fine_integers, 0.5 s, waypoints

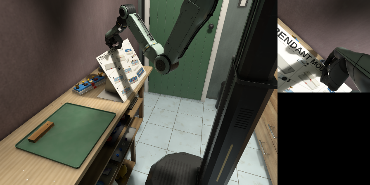R 594 -213 248, -3 -25 -97, 100 -8 -1, 0, tips 20 49 127, 24 70 132, 8 54 76, -13 51 67. Base. Camera 66 713 585, 32 -78 -54, -93 -37 -2
59378,-21332,24771,21754,20027,-2889,0,2021,4927,12700,2390,7043,13242,799,5428,7580,-1342,5129,6693,0,0,0

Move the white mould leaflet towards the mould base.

59399,-21412,24690,21738,20001,-2853,124,2161,4160,12804,2383,7328,13042,799,5211,8473,-1340,4962,7384,0,0,3
